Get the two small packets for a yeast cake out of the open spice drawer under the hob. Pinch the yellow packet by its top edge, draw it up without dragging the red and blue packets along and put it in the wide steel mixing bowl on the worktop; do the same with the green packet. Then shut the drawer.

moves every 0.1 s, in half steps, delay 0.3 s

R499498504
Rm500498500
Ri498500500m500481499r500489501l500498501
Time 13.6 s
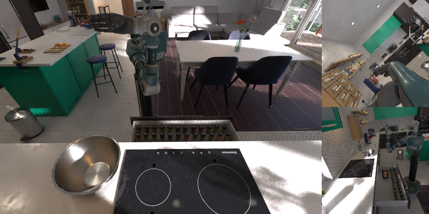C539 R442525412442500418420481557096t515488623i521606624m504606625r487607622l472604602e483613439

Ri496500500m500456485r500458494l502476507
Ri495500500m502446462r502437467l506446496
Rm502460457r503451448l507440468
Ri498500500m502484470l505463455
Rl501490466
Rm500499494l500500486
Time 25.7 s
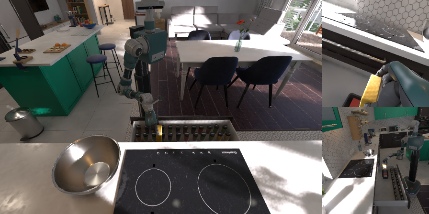C539 R495677413537592487497487401044t514506625i515585625m506545563r490543556l478542551e424660505

R492388490491508502500
R488388486491508502500
R485390481492510500500e521480419
R480392476490510500500
R475396471489510502500
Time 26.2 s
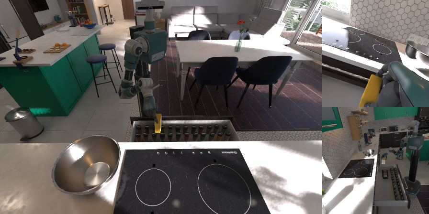C539 R493644410534591477489479403044t515506624i515585625m506545563r490543556l478542551e431659488

R468400463489510502500
R459406456492510500500
R453416448494512501500
R446426443496514499500
R439438436500518500500e490452445
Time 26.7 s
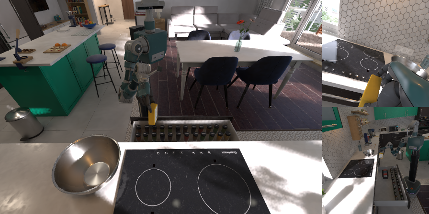C539 R486620401531589466481471406044t515506624i515585625m506545563r490543556l478542551e435653470

R434452431500522500500e485454452
R430466426500522500500e484462464
R431478424500522500500e484468475
R427488423500522500500e483472483
R427496423500520500500e485478485
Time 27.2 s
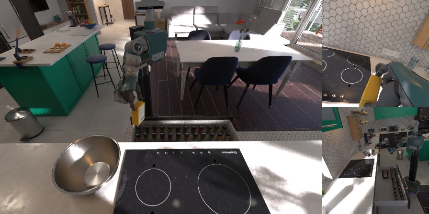C539 R468603381525589461465471411044t515506624i515585625m506545563r490543556l478542551e434638452

R427502423500518500500e484478487
R427504421498518500500e486476485
R425504423498518500500e487472483
R427506425500516500500
R435504433500512500500
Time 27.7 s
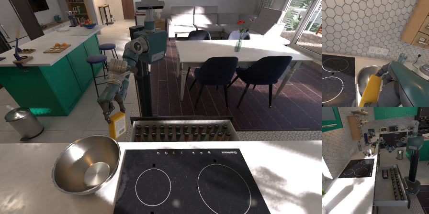C539 R448602359518589458449472418044t515506624i515585625m506545563r490543556l478542551e430631447

R446504443498510502500
R461502458498508502500
R474500475
R490500490498502500500
R498498500
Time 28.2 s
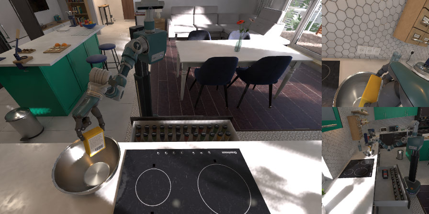C539 R432604341514589457441473424044t515506624i515585625m506545563r490543556l478542551e428623442

hold
hold
hold
hold
hold
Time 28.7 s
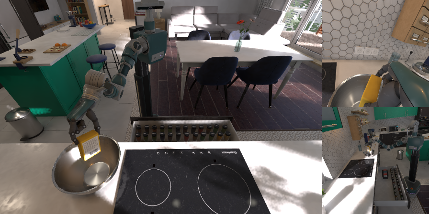C539 R431604340514589457440473425044t515506624i515585625m506545563r490543556l478542551e428622442

R501498506
hold
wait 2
R498512500502500500500
R497532493504500499500
R496554487505500495500t500516499
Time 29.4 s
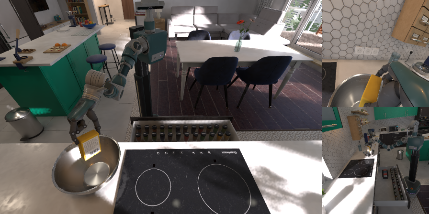C539 R431604340514589457440473425044t515506624i515585625m506545563r490543556l478542551e428623442

R495568485508500491500
R493576482510500492500
R493578482510500492500
R495572485510500492500
R494560489507500495500
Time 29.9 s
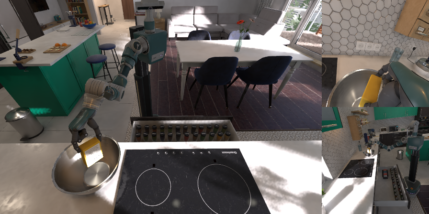C539 R430617336517591462439479424044t515506624i515585625m506545563r490543556l478542551e429625443

R495544493503500496500
R498534498
R500526500500500500500
R500522502
R500512502
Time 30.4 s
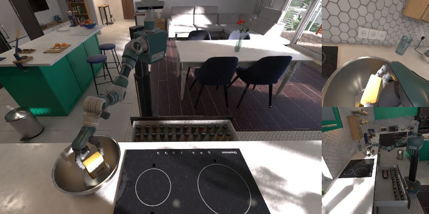C539 R429633332522592468438488422044t515506624i515585625m506545563r490543556l478542551e431627444

Rt501512500i501488500
Rt500504500i500496500
Rt500499500i500501500
Rt500499500i500501500
Rt500498500i500501500
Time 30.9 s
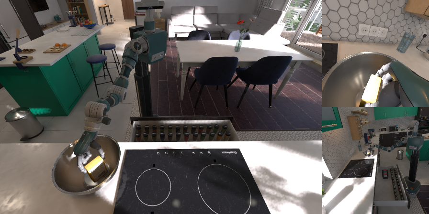C539 R428638332522592468438488422045t515505624i515586625m506545563r490543556l478542551e431628445

Rt500498500i500502500
Rt500495500i500507500m500499502r500499501l500499501
Ri500508500m500499506r500499502l500500503
Rm500498507r500498506l500499504
Rt501499500i500501500m500499507r500499504l501498506
Rm500500505r500499506
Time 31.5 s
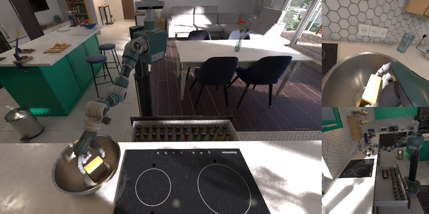C539 R428638332522592468438488422053t514500624i515592625m506544564r490542556l478541551e431628445

Rm500501504r500499505l500500502
Rr500499503l500500502
Rr500500502
hold
R501496504t500497500i500502500
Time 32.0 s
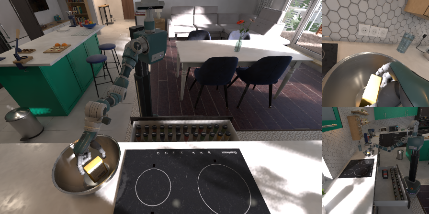C539 R428638332522592468438488422056t515499624i515595625m506544574r490540565l478540559e431628445

R501480506498500502500t500493500i500507500e491492496
R500460508495500503500
R502434513491500506500
R508418520488500510500
R522418543490496510500
R536430568492492509500
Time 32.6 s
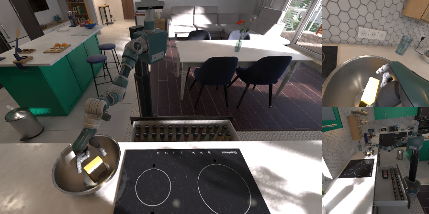C539 R429631333520591465439483423066t515492624i515602625m506544574r490540566l478539559e429627445

R549458587495490505500
R556482594499488504500
R559498597501486504500
R559502599501484504500e494540542
R559506599501482504500e492538543
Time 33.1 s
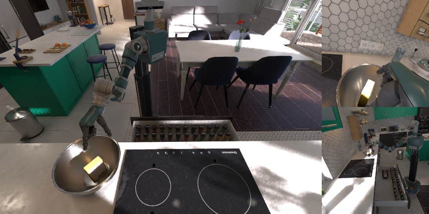C539 R439616350516590460445474420066t515492624i515602625m506544574r490540566l478539559e428634450

R557508598501482506500
R557514598501482506500
R559522597501480506500
R558532594501480506500
R554542592501480506500e492536562
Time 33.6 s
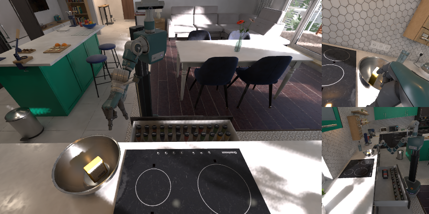C539 R454618376517591461459471413066t515492624i515602625m506544574r490540566l478539559e427645462

R551556587501482504500e486536573
R548568580503482505500e489534581
R542578571506486503500e492532584
R538586560510488500500e492526584
R529594550513488498500e491520582
